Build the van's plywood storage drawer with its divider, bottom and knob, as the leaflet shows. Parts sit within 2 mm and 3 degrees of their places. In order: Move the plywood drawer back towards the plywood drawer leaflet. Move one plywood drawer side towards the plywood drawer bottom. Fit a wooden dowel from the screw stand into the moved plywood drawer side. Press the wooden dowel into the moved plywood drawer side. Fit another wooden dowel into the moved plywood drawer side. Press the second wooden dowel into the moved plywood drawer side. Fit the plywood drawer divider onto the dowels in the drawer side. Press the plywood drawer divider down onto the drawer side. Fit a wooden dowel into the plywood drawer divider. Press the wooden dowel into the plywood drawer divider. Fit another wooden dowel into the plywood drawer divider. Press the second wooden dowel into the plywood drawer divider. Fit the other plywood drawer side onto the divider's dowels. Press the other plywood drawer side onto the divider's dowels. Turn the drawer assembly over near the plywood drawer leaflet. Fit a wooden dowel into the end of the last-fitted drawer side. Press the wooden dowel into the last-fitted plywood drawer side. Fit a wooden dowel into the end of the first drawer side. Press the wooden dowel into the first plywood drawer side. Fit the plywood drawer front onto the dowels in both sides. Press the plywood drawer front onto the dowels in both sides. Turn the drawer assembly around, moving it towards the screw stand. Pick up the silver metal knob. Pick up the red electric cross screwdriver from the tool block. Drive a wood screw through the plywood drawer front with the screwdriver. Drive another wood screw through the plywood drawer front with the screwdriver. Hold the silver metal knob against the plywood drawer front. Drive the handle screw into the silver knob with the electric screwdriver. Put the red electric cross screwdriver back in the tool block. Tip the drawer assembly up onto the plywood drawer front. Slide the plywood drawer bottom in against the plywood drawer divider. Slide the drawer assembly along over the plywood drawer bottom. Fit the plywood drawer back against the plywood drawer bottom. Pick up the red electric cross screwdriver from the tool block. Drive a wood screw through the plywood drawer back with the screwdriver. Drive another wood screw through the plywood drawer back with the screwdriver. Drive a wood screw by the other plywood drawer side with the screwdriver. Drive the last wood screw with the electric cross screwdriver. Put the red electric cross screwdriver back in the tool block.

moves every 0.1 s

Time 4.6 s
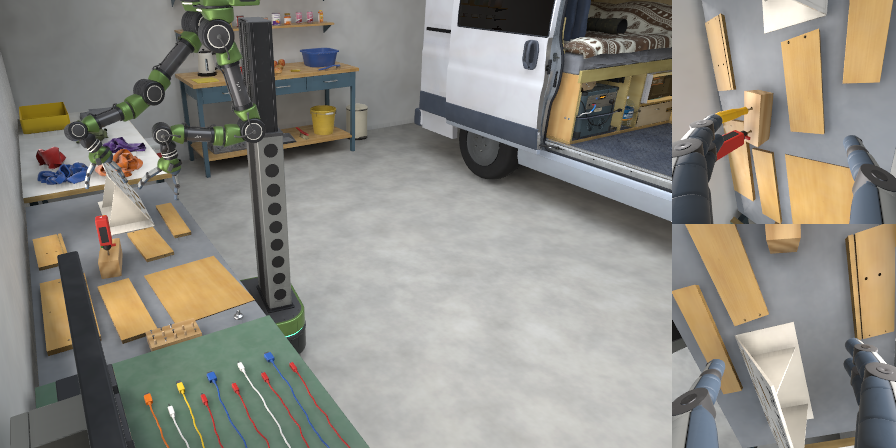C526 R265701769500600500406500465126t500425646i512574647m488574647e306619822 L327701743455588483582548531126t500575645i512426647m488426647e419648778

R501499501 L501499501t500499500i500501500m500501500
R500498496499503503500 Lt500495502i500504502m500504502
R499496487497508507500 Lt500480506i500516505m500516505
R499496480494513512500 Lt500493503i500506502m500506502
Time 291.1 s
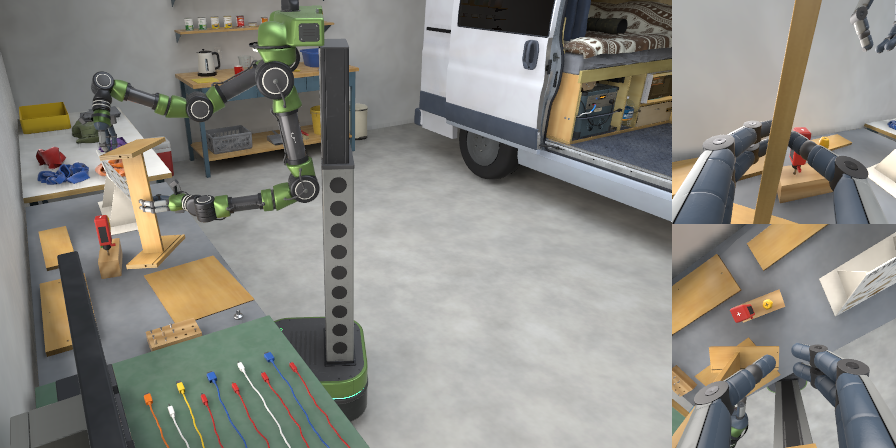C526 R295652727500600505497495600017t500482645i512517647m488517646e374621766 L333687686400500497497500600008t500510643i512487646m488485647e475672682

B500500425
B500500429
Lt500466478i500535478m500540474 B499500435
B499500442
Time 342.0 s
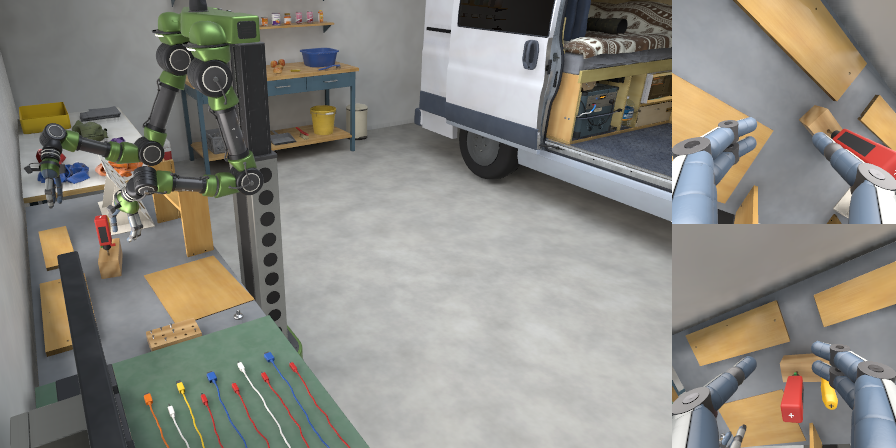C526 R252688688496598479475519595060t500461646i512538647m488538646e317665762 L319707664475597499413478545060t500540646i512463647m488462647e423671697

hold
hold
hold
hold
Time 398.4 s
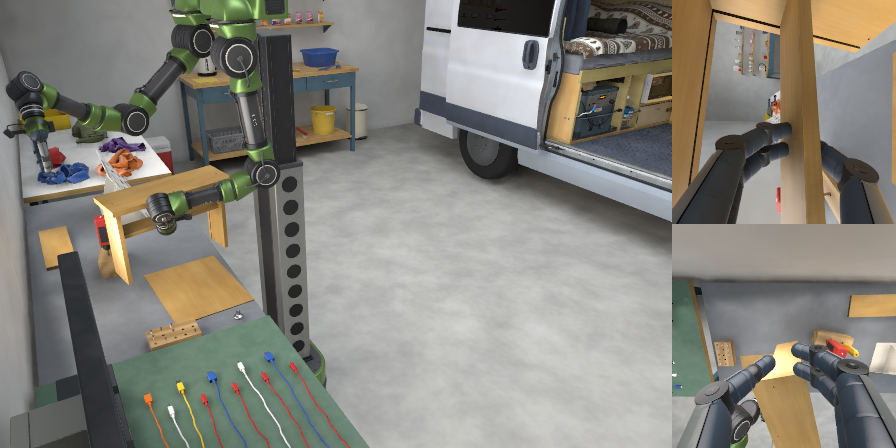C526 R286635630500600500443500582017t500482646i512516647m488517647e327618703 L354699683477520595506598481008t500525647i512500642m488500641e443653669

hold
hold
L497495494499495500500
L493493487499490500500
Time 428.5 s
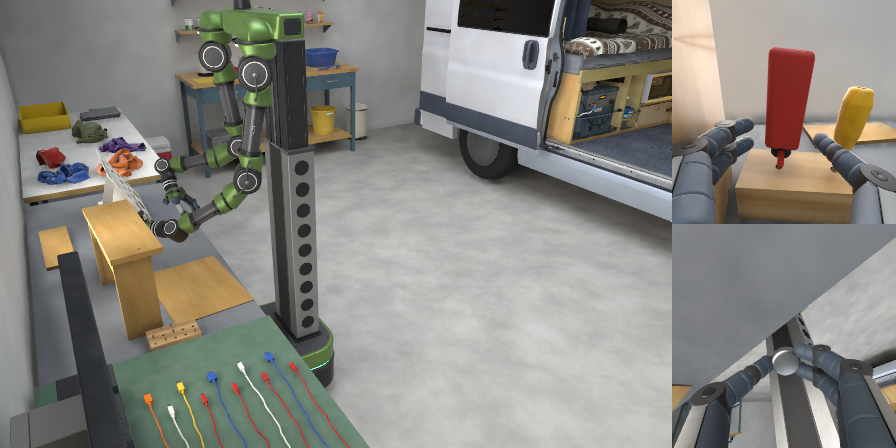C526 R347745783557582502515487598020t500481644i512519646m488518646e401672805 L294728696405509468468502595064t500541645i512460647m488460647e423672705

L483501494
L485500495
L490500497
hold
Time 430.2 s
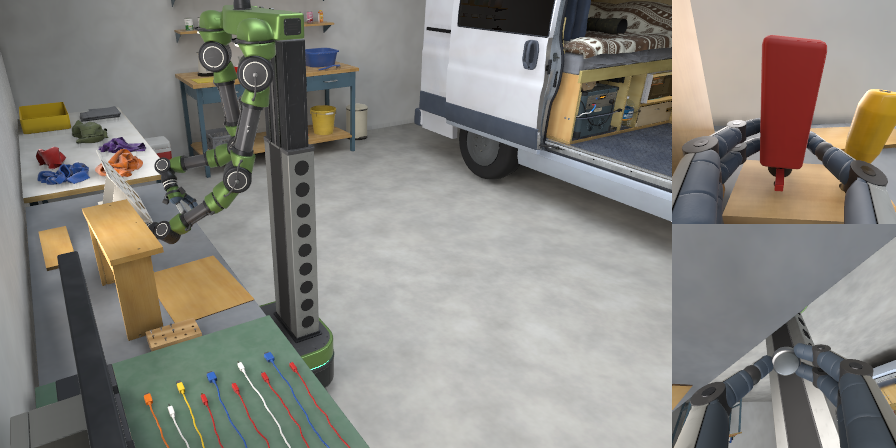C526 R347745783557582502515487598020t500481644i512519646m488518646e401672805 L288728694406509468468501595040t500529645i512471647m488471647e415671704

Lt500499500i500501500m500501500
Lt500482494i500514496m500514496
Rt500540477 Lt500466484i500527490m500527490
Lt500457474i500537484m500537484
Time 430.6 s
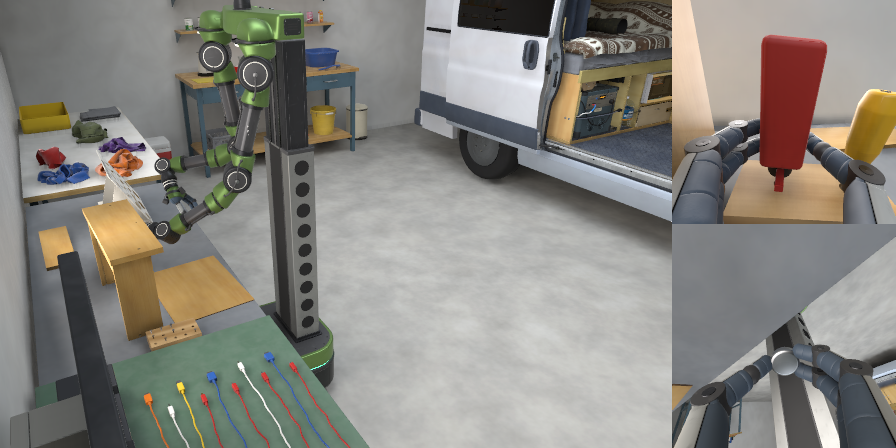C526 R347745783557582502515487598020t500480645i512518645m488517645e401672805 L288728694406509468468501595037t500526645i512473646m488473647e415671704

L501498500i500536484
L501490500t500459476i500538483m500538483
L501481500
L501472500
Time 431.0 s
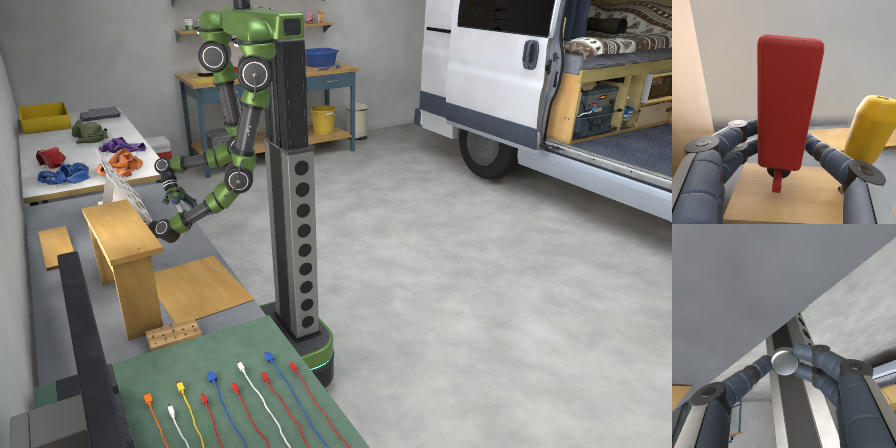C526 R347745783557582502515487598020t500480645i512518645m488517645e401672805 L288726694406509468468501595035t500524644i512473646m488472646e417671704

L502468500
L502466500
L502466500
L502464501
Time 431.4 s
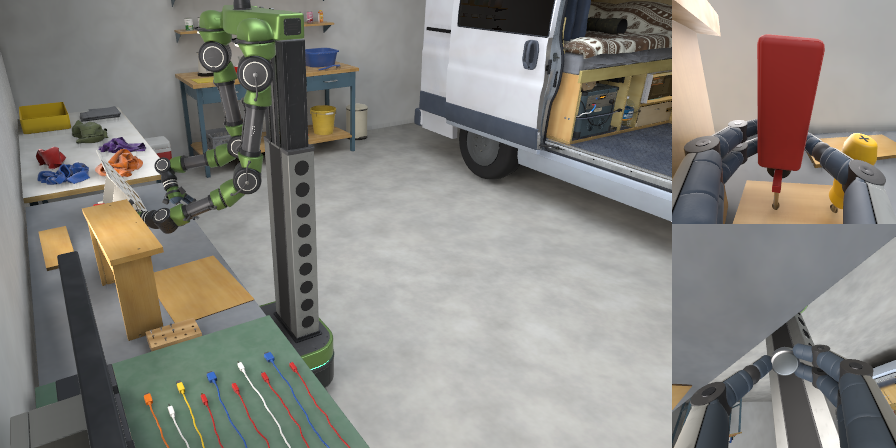C526 R347745783557582502515487598020t500480645i512518645m488517645e401672805 L288715694406509469469501595035t500524644i512473646m488472646e424673705

L505463504
L521473515500500501500
L538484527
L554495535500500502500
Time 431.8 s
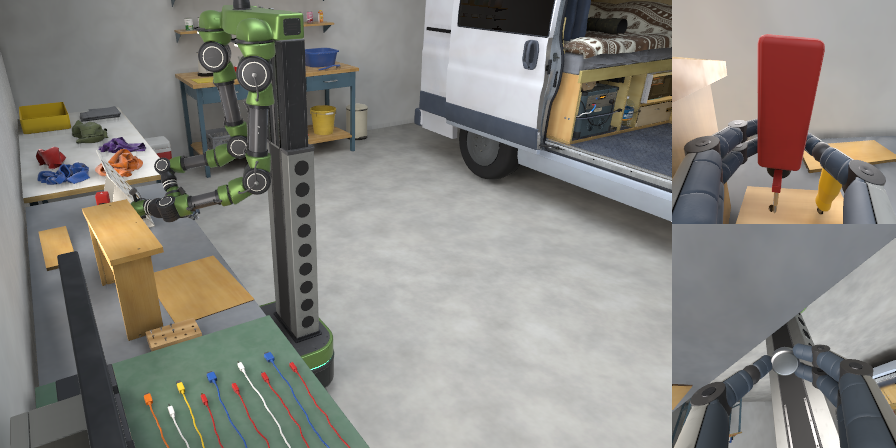C526 R347745783557582502515487598020t500480645i512518645m488517645e401672805 L294705698406509468468501595035t500524644i512473646m488472646e434674706

L560497536
L561498531500500501500
L556498525500500500500
L545498518500500499500
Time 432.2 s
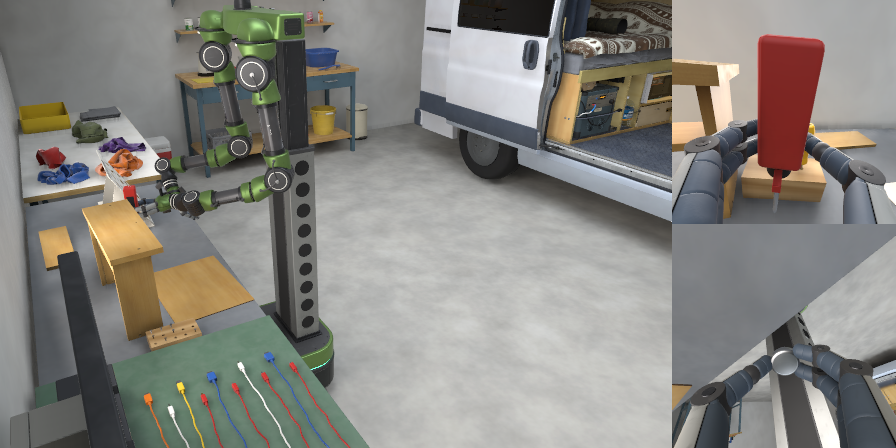C526 R347745783557582502515487598020t500480645i512518645m488517645e401672805 L315705710406508468468501595035t500524644i512473646m488472646e454672706

L533498512
L519498506
L509498503
hold
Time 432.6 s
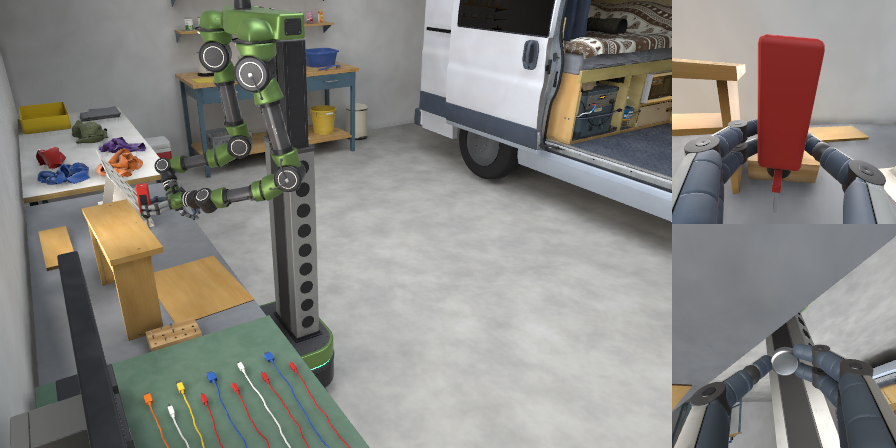C526 R347745783557582502515487598020t500480645i512518645m488517645e401672805 L323704713406509468468501595035t500524644i512473646m488472646e462670704

L502499501
Lt500460478
hold
hold
hold
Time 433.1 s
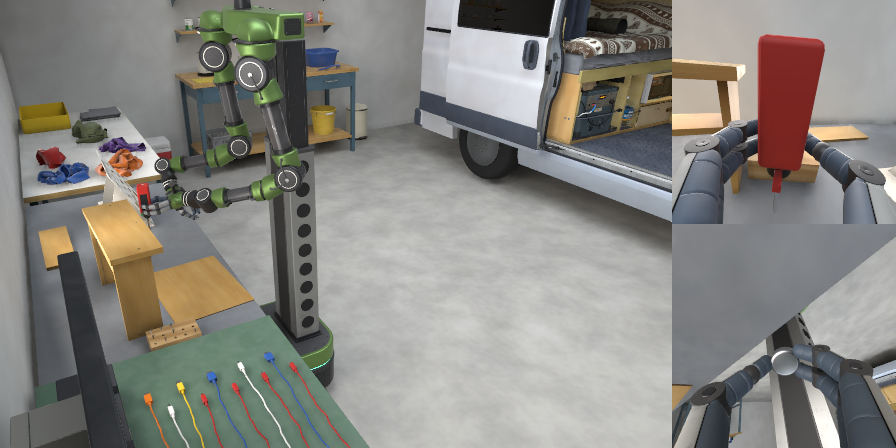C526 R347745783557582502515487598020t500480645i512518645m488517645e401672805 L323704713406509468468501595035t500524644i512473646m488472646e462670703

B495506500
B486517500
B476529500
B469538500
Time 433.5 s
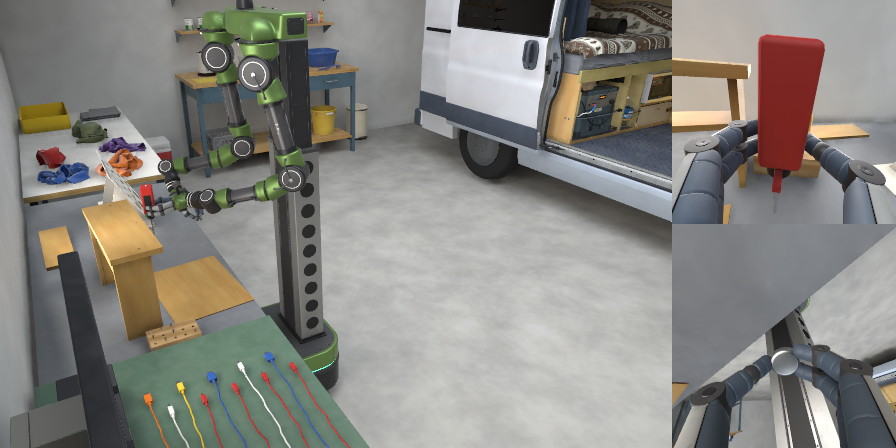C526 R354745781558582502515487598020t500480645i512518645m488517645e409672801 L330705711406509468468501595035t500524644i512473646m488472646e471670700

B464543501
B464544501
B467540500
B473533500
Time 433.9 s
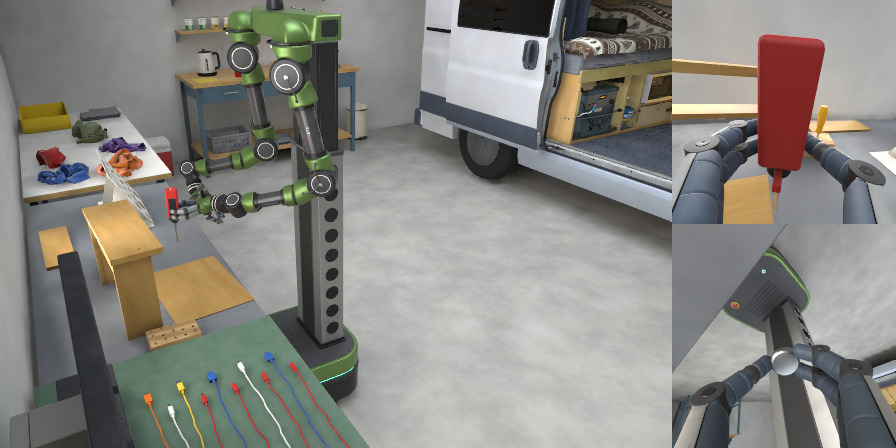C526 R379744771557582502515487598020t500480645i512518645m488517645e431672792 L356704700406508468468501595035t500524644i512473646m488472646e493670691

L494501502499500499500 B481523500
B491511500
hold
hold
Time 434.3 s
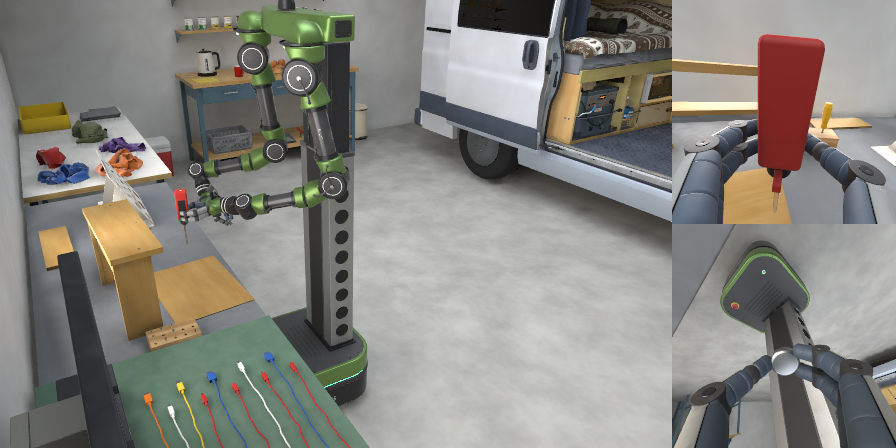C526 R386744768557582502515487598020t500480645i512518645m488517645e439672789 L362704697406509468468501595035t500524644i512473646m488472646e500670688

L498500501
hold
hold
L507498489500498500500 B500500500
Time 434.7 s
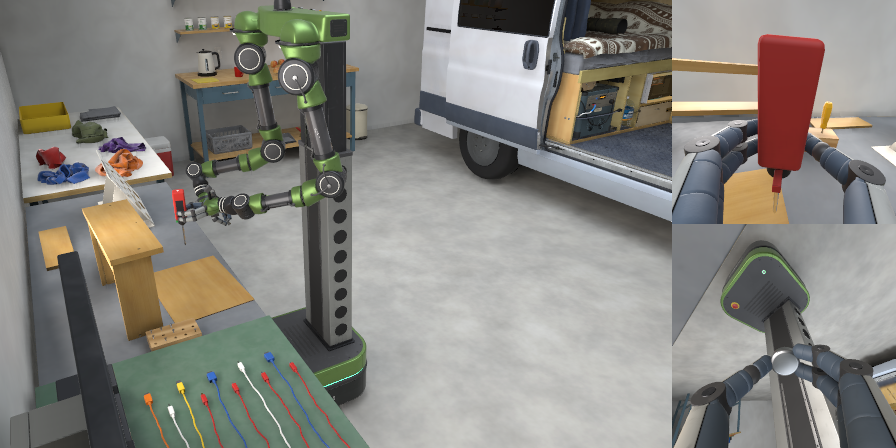C526 R385745768557582502515487598020t500480645i512518645m488517645e439672789 L361704698406509468468502595035t500524644i512473646m488472646e500670688

L509498477500496500500
L512499461500494500500
L515499449500492501500
L519499439500490501500
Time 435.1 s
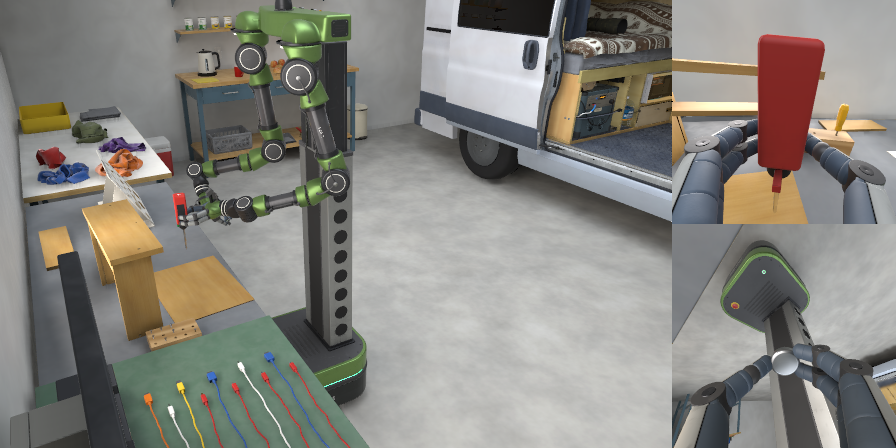C526 R385745768557582502515487598020t500480645i512518645m488517645e439672789 L365704686408509462462502593035t500524644i512473646m488472646e504669692

L522498433500489501500
L523498430500488500500
L523498429500488500500
L522499429501488500500
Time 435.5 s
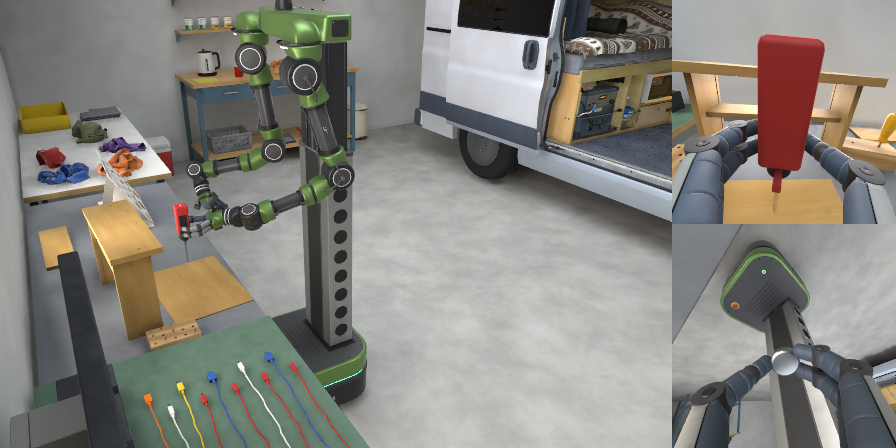C526 R385745768557582502515487598020t500480645i512518645m488517645e438672789 L371704664413509452452501588035t500524644i512473646m488472646e504668703

L522499429500488500500
L522499428500488500500
L522498428500488500500
L522498428500488501500
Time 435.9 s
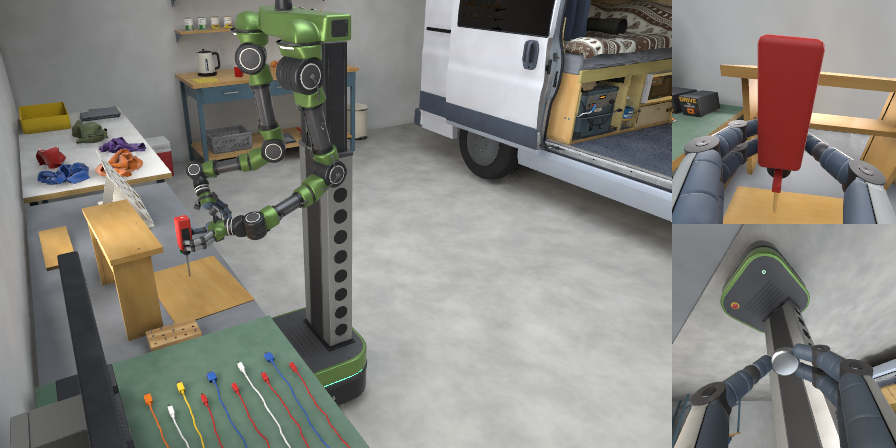C526 R385745768557582502515487598020t500480645i512518645m488517645e439672789 L380704636421509439439501579035t500524644i512473646m488472646e495670710

L523498429500488501500
L523499429501487500500
L522498429501487500500
L522498429500488500500t500461479i500539482m500539482
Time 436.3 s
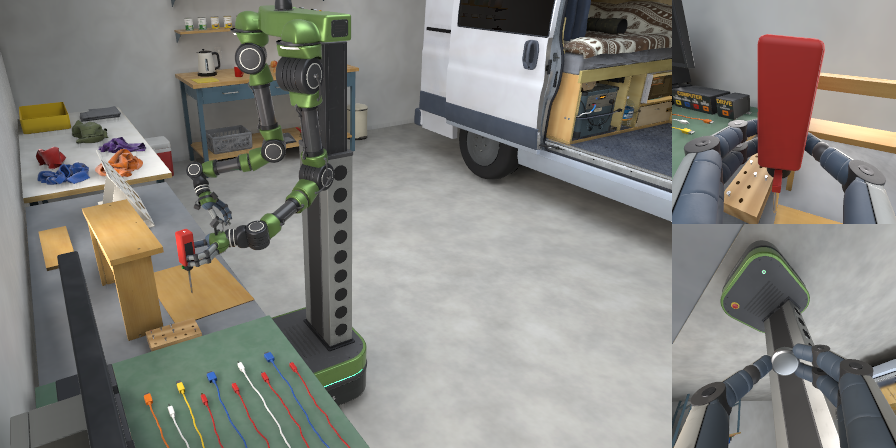C526 R385745768557582502515487598020t500480645i512518645m488517645e439672789 L387704613429509430430500571035t500524644i512473646m488472646e485672706

L521499432500489500500
L519503442500490500500
L515509456500492500500
Rt500540476i500466481m500466481 L509518474500495500500
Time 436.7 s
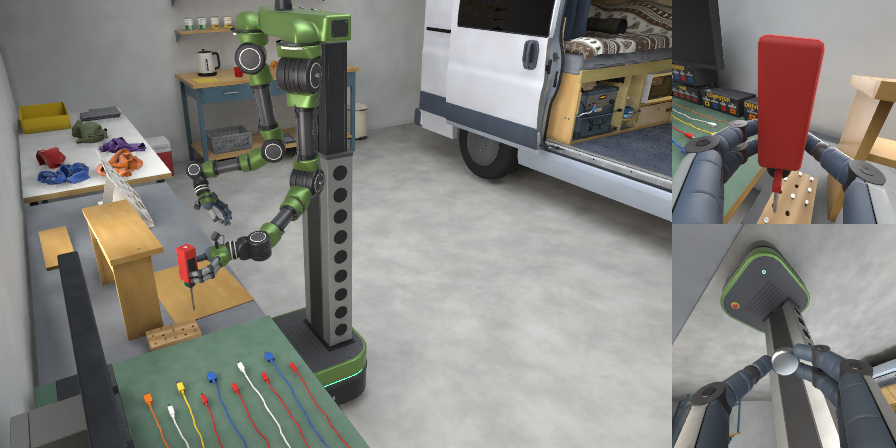C526 R385745768557582502515487598020t500480645i512518645m488517645e439672789 L394705590438509422421500562035t500524644i512473646m488473646e477674696

L505524488500497500500
L502525497
L501523501
L500515501
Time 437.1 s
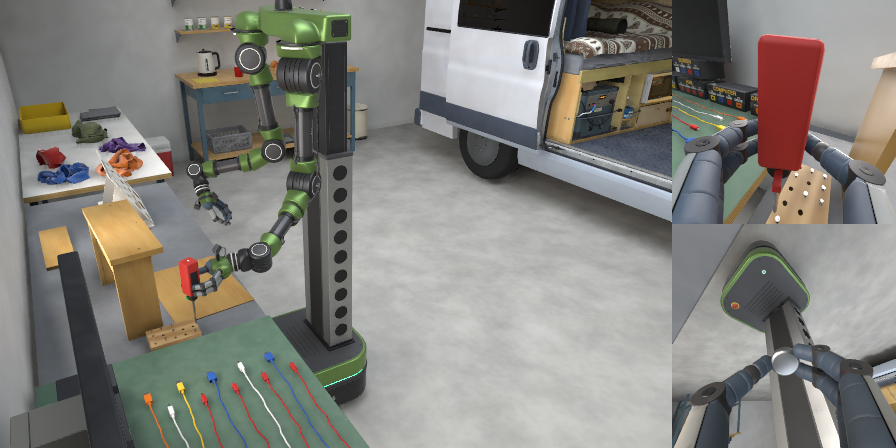C526 R385745768557582502515487598020t500480645i512518645m488517645e439672789 L396713585441509420419500559035t500524644i512473646m488473646e475674691

hold
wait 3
L501499501
hold
L498499502
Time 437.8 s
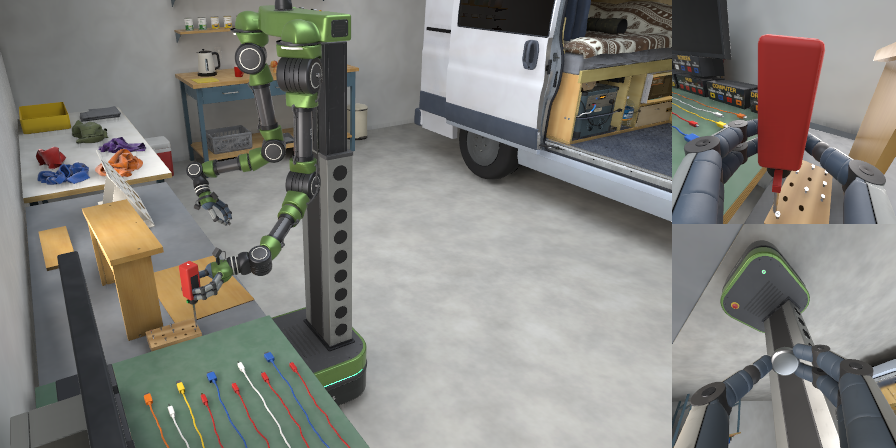C526 R385745768557582502515487598020t500480645i512518645m488517645e439672789 L396716585441509420419500559035t500524644i512473646m488473646e475674690

L496499503
hold
hold
L500498501
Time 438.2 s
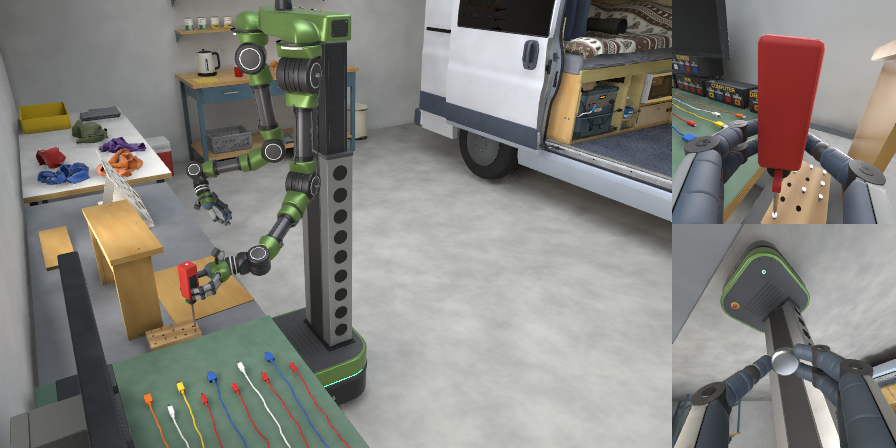C526 R385745768557582502515487598020t500480645i512518645m488517645e439672789 L394716585441509420419500559035t500524644i512473646m488473646e475674690

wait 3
L500501501
L500503501
L500504501
L501504500
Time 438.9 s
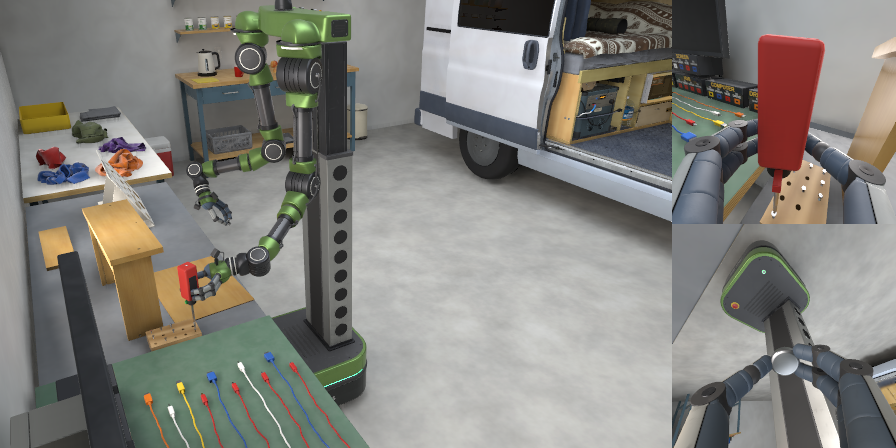C526 R385745768557582502515487598020t500480645i512518645m488517645e439672789 L394717586441509420419500559035t500524644i512473646m488473646e474674690

L501503500
L501503500
L501502501
hold
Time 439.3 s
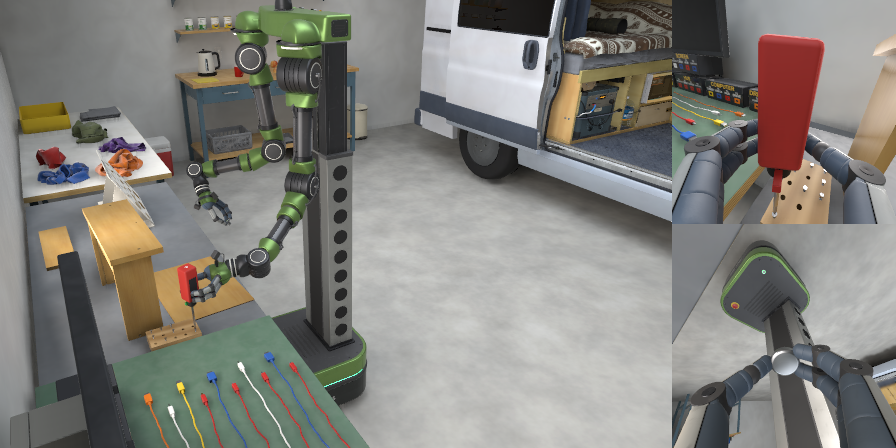C526 R385745768557582502515487598020t500480645i512518645m488517645e439672789 L394718585441508420419500559035t500524644i512473646m488473646e474674689

hold
Lt500461480i500539481m500539481
hold
hold
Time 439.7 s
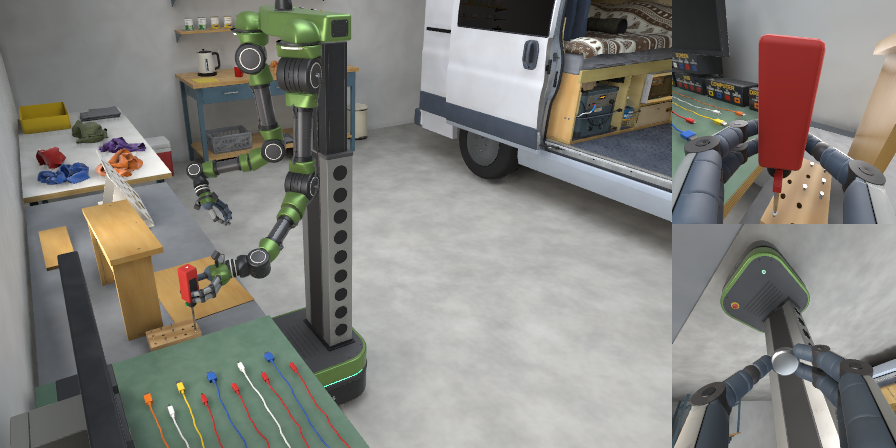C526 R385745768557582502515487598020t500480645i512518645m488517645e438672789 L394719585441509420419500559035t500525644i512473646m488473646e474674689

L501500501
hold
hold
hold
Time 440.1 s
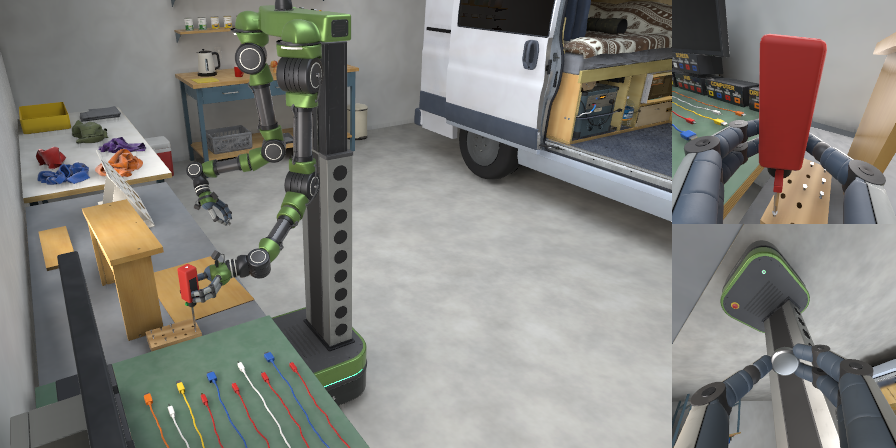C526 R385745768557582502515487598020t500480645i512518645m488517645e438672789 L394719585441509420419500559035t500525644i512473646m488473646e474674689

L501494501
L501488501
L500483500
L500481500
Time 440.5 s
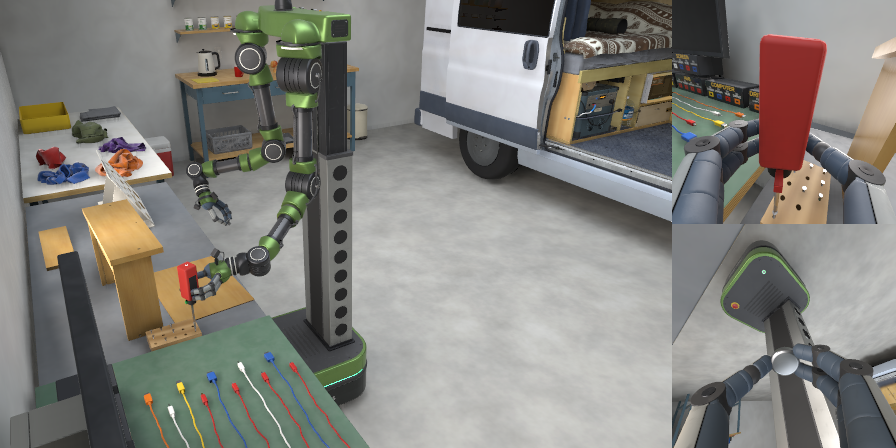C526 R385745768557582502515487598020t500480645i512518645m488517645e439672789 L394716585441509420419500559035t500525644i512473646m488473646e475674690

L501481501
L501481501
L501479501
L500477501
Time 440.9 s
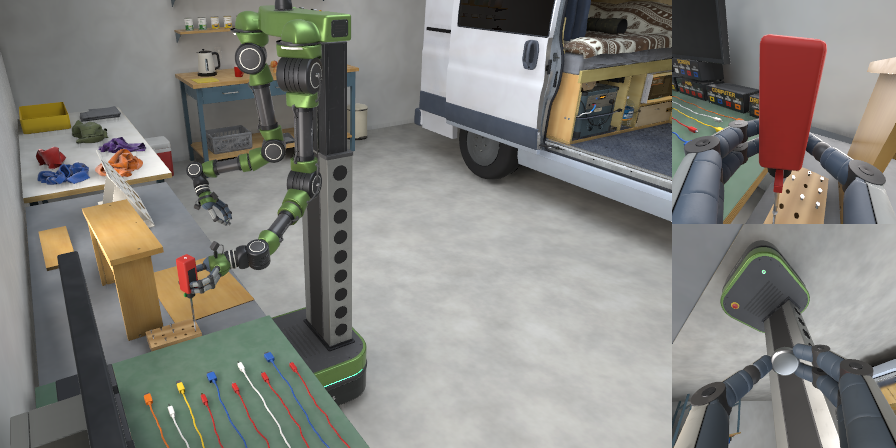C526 R385745768557582502515487598020t500480645i512518645m488517645e439672789 L394710585441509420419500559035t500525644i512473646m488473646e476674693

L500477501
L501479501
L501485501
L501491501
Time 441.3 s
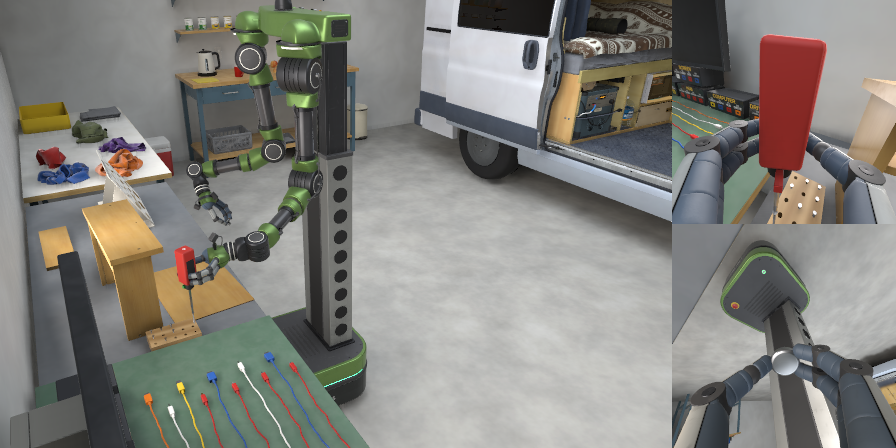C526 R385745768557582502515487598020t500480645i512518645m488517645e439672789 L394703585441509420419500559035t500525644i512473646m488473646e477674695

hold
hold
L501498500
hold
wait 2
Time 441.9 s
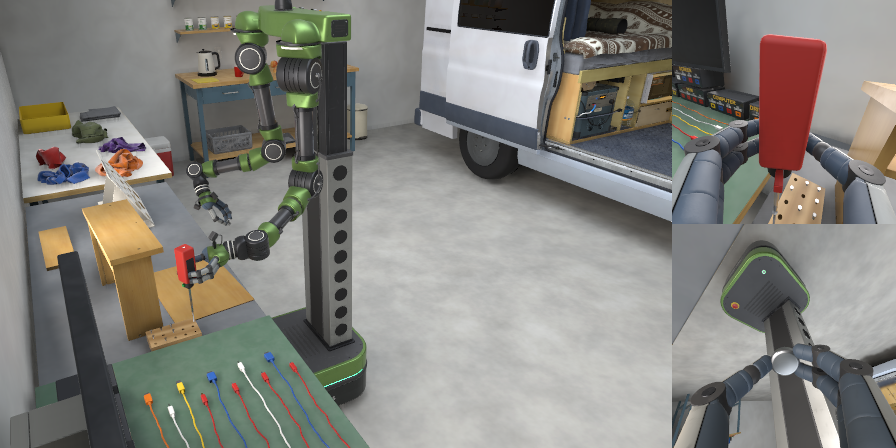C526 R385745768557582502515487598020t500480645i512518645m488517645e439672789 L394703585441509420419500559035t500525644i512473646m488473646e477674695

L505490506500503501500
L510479511500507501500
L518465518500513502500
L524454523500517503500
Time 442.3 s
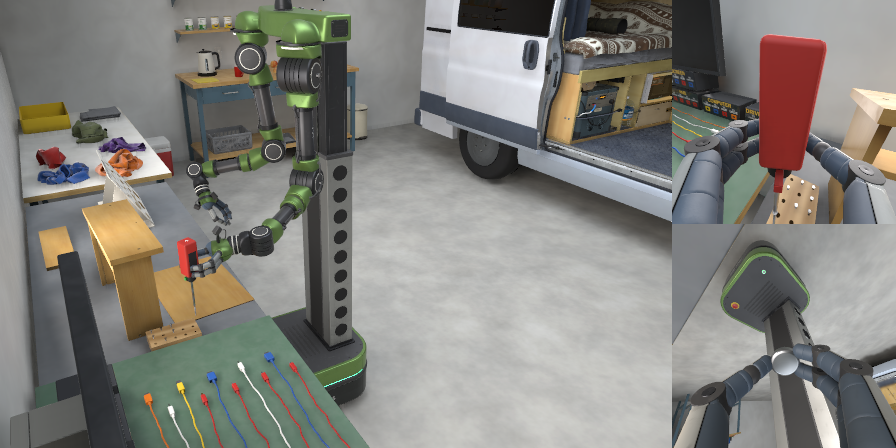C526 R385745768557582502515487598020t500480645i512518645m488517645e439672789 L397697588435508424424499565035t500525644i512473646m488473646e478673698

L528445527500520504500
L530441529500521504500
L529443528500521504500
L526449525500519504500
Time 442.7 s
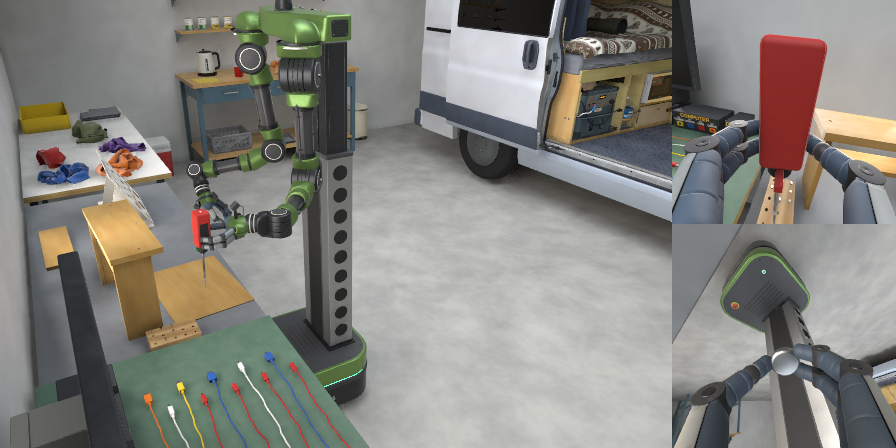C526 R385745768557582502515487598020t500480645i512518645m488517645e439672789 L406677598419505442442495581035t500525644i512473646m488473646e477673701

L520461519500515503500
L514472514499510502500
L508483508499506502500
L504491505
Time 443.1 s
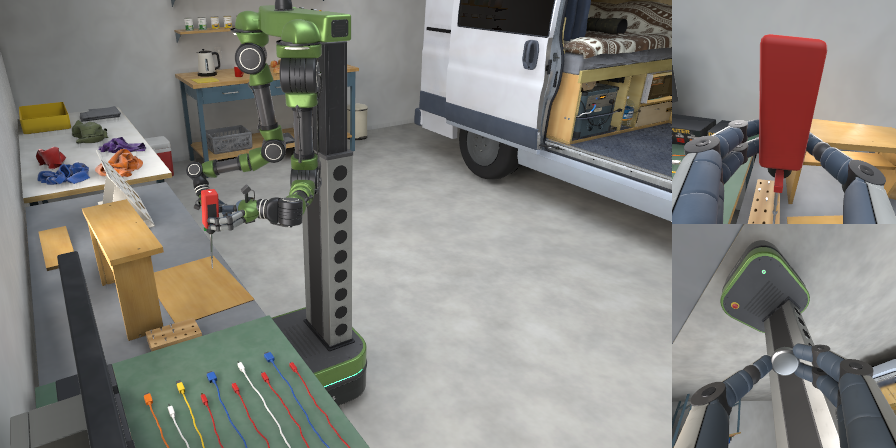C526 R385745768557582502515487598020t500480645i512518645m488517645e438672789 L412667604411503454454494589035t500525644i512473646m488473646e476673699

hold
hold
hold
hold
B503494500
